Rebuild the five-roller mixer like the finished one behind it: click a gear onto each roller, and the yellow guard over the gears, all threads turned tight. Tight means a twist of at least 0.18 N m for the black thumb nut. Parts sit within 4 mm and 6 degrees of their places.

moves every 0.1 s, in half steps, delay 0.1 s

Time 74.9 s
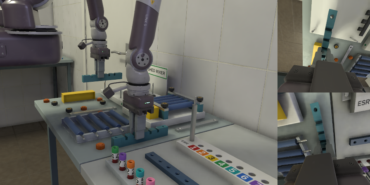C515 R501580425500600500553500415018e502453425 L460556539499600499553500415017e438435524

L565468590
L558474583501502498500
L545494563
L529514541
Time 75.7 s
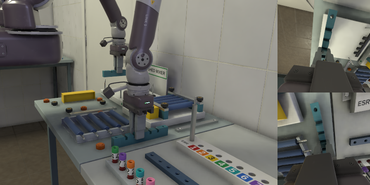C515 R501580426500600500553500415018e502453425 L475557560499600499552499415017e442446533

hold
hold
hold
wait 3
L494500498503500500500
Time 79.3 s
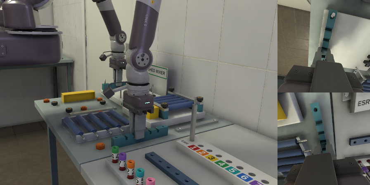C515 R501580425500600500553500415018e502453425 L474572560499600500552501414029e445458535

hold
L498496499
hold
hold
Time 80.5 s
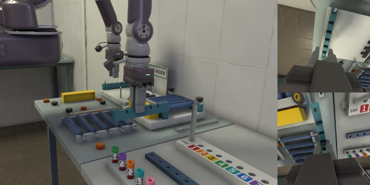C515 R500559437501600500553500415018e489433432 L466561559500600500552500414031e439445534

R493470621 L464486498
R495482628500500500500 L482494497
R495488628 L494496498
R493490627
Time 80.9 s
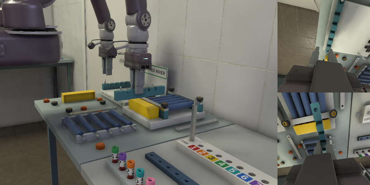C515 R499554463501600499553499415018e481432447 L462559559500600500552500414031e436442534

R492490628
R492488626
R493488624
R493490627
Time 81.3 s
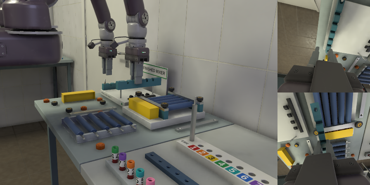C515 R498552487500600499553499415018e476435457 L462559559500600500552500414031e436442534

R493490627
R495490621503502500500
R496492609
R495508584
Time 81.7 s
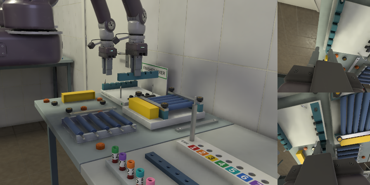C515 R497551517500600499552500415018e472447471 L462559559500600500552500414031e436442534

R497526558
R499536532
R499534512501500498500
R500520500
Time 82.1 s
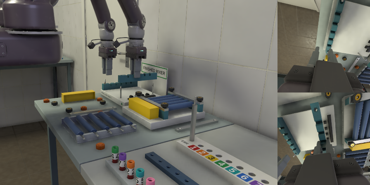C515 R497557526500600500552500415018e472458476 L462559559500600500552500414031e436442534

R500508497
hold
hold
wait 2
R501496496
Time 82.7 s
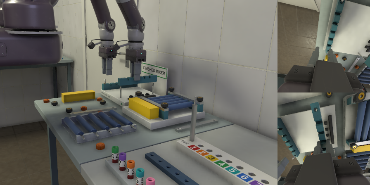C515 R497559526500600500552500415018e472459476 L462559559500600500552500414031e436442534

L499496494
hold
L500498497
hold
hold
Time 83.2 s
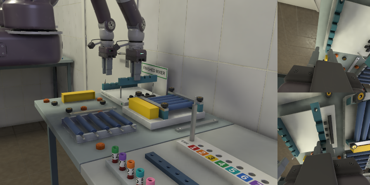C515 R497559526500600500552500415018e472459476 L462559559500600500552500414031e436442534

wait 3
R498498496
R494500495502500501500
R494504495
R497508498
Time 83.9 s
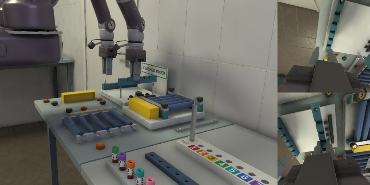C515 R496559525500600500552500415018e472458476 L462559559500600500552500414031e436442534

R500510497
R500508497
R500508497
R498508496
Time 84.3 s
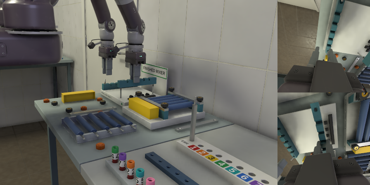C515 R496562526500600500552500415018e472461477 L462559559500600500552500414031e436442534

R498508496
R500510497
R500510497
R500508497
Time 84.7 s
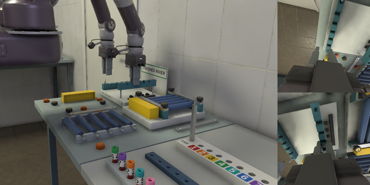C515 R496564525500600500552500415018e472462477 L462559559500600500552500414031e436442534

R500508497
R498510496
R498508496
R500508497
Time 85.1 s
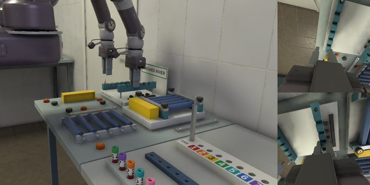C515 R496567526500600501552501415018e472464477 L462559559500600500552500414031e436442534

R500508497
R500508497
R498510496
R500508497
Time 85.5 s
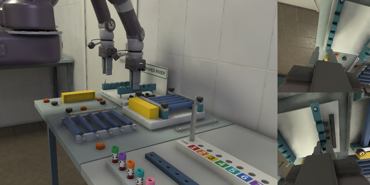C515 R496569526500600500552500415018e472466478 L462559559500600500552500414031e436442534

R500508497
R500508497
R498508496
R498508496
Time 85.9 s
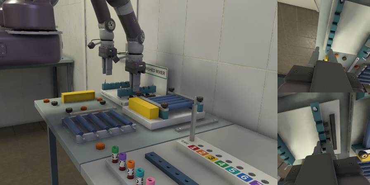C515 R496571526500600500552500415018e473468478 L462559559500600500552500414031e436442534

R500510497
R500508497
hold
hold
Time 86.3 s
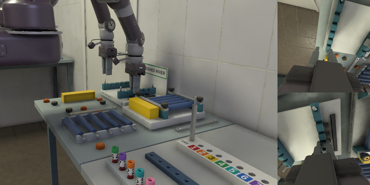C515 R496573526500600500552501415018e473470478 L462559559500600500552500414031e436442534

R500500497500500500514 L500498497
R500498497
hold
R500496497
hold
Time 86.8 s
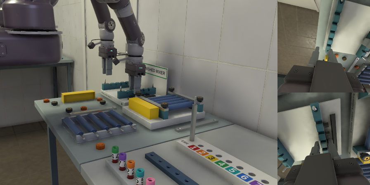C515 R496573526500600500552500415032e473470478 L462559559500600500552500414031e436442534

hold
hold
R498476496
R499456494
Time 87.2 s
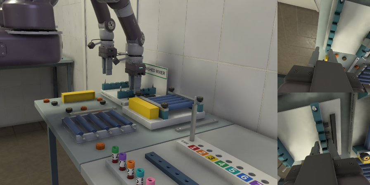C515 R496573525500600500552500415032e473470478 L462559559500600500552500414031e436442534

R499446482500498500500
R499446462500494500506 L500498493
R500460433500490500500 L509498477500492500500
R500482406499486502500 L522498454500480500500
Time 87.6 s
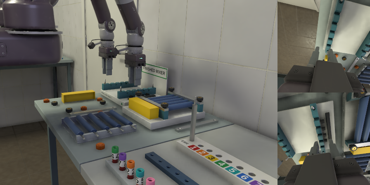C515 R496561518500600501556501417038e473454473 L462559557500600500554500416031e437442533

R501496384499484502500 L540498423500466500500
R502500372500482500500 L553498398500454500500
R500502368500482500500 L560498385500448500500
R499502367497482500500 L562500379500446500500
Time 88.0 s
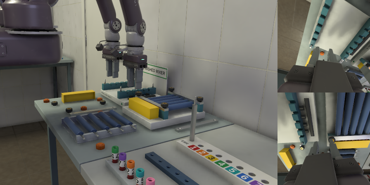C515 R497561492500600502566501425038e476443463 L473559538499600500577501437031e445441521

R499502367497480500500 L564500376498444499500
R499502370497480500500 L563500378498444499500
R500502368498482499500 L565500379498444499500
R502502370498482499500 L562500379498446499500
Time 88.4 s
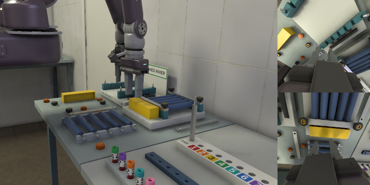C515 R497561464500600501576501435038e482437450 L487559512499600501597502474031e453443503

R500502368497482500500 L563500378500444497500
R501504371497482500500 L563500378500444497500
R499510380500482500500 L562500379498444499500
R498518394500484500500 L562500382498446499500
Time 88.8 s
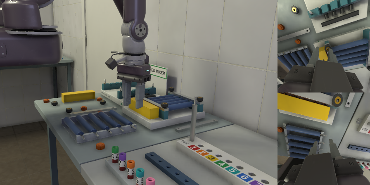C515 R497563436500600501584500446038e491436433 L501560485499600501599501516031e458448486

R501536424498488499500 L559500387497448498500
R501552451498492499500 L550500398498454496500
R501552476 L535502429498466499500
R503540492 L522504459498480499500
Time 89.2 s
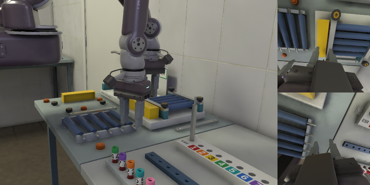C515 R497573424500600501587501451038e492446422 L512560464499600501588501548031e461457474

R502522501 L510502483
L501498496498498499500
hold
hold
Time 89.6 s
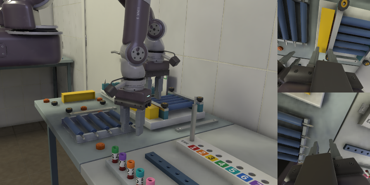C515 R497576424500600501587500451038e492449422 L513561462499600501586501551031e462459473

hold
hold
Re548498516 L498498503
R498498503 L496498505
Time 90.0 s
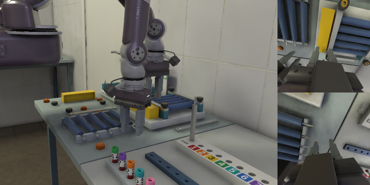C515 R497576424500600501587500451038e492449422 L513561462499600500586501551031e462459473

hold
hold
Re548498516
R497498500
B496500500
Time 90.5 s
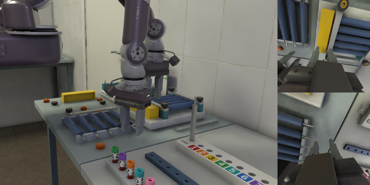C515 R497576424500600501587500451038e492449422 L513561462499600500586500551031e462459473

B483501501
B467503502
B456504502
B453504502
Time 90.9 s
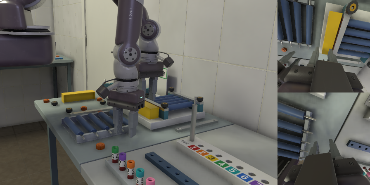C515 R490577421500600500587500452038e486449419 L506561459499600500586501551031e455458470

B457503502
B471502502
B487501501
L511506508
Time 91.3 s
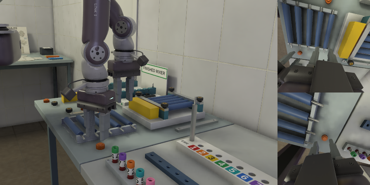C515 R473576413501600501588500452038e470449412 L488560451500600501586500552031e439459462

hold
hold
R491496498500500500500
hold
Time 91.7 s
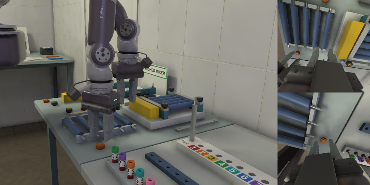C515 R475577414500600500588500452038e470449412 L491561452499600500586501552031e439459462

hold
hold
hold
R502494504 L499512502
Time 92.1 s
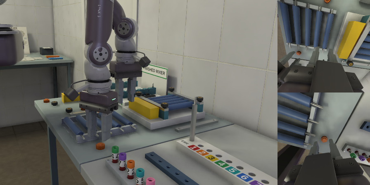C515 R475576414500600500588500452038e470449412 L490561452499600500586501552031e439459462

R504490505 L499524502
R502500501498500499500e510504507 L502540501
R498514499 L505548504
R497514500 L502544504
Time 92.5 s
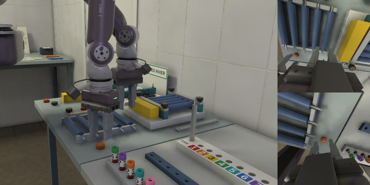C515 R476577414500600500588500452038e471450413 L491569452499600501586501552031e441467462

R497504500 L499530502
L497514500
hold
hold
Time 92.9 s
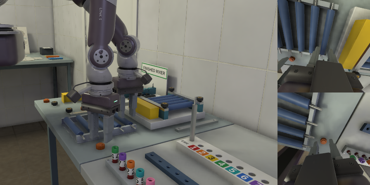C515 R476578414500600500588500452038e472451413 L492573453499600500586501552031e441470462

L497498500
R499498502
hold
hold
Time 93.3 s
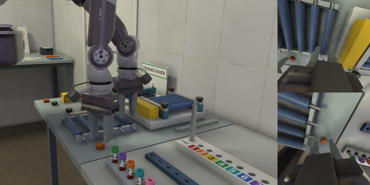C515 R476578414500600500588500452038e472451413 L492573453499600500586501552031e441470462

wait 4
R496498502 L496498499
hold
hold
hold
R496506499 L497502500498500499500
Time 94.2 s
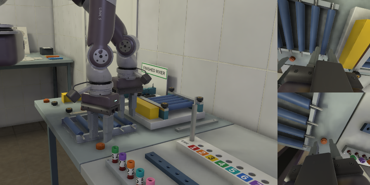C515 R475578414500600500588500452038e472451413 L491573452499600500586500552031e441470462

R494512498 L497510500
R496518499 L496520499
R497524500 L497528500
R497522500 L497526500
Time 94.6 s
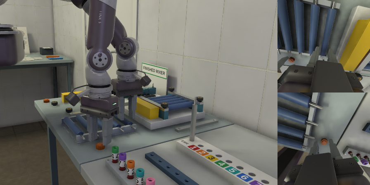C515 R475581414500600500588500452038e473455414 L491577452499600500586501552031e442474462

R500514500 L497518500
R497506500 L497508500
R497500500
hold
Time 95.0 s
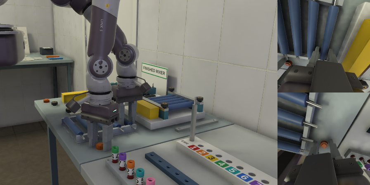C515 R475584414500600500588500452038e474457414 L491580452499600500586501552031e442476462

R499498502500500500463 L497498500500500500469
hold
hold
hold
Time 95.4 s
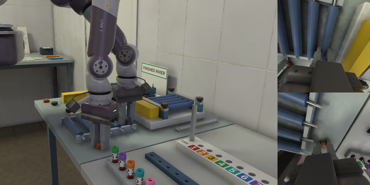C515 R475584414500600500588500452022e474457414 L491580452499600500586501552021e442476462

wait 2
R497480500 L497476500
R496460505503502500500 L496454502
R491446516508506503500 L494444505502500497500
R487440528512510504500 L491442508504500495500
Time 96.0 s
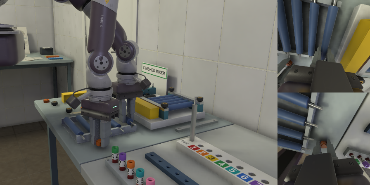C515 R475579415500600501587501451022e473450414 L491575453500600500586500552020e441469462

R482438544520516507500 L484450518506502489500
R474434573532524511500 L471462543511504478500
R465434588538530516500 L453472560511506471500
R461434590540530517500 L441474566499508467500
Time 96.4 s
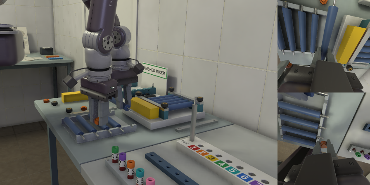C515 R472565427496598519579515440022e476437418 L487565459513599505586486550020e435453465

R462440581537526517500 L438476564489510467500
R467436585539526519500e480472503 L432476569479512465500
R467428595542530524500e468472506 L423476577469514462500e470482550
R464422600544530528500e464476511 L418474581461516461500e465484628
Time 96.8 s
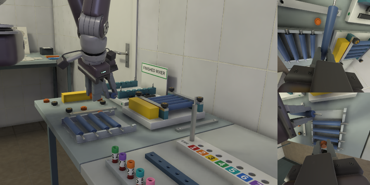C515 R466553443492590543564538433022e473431419 L475561472536593495584470545020e426445475

R465422598543528529500 L419470582457518461500
R469436592538524526500 L424470566461516466500
R473460580530518520500 L444474546469510472500
R481484563520512513500 L465476521480508480500
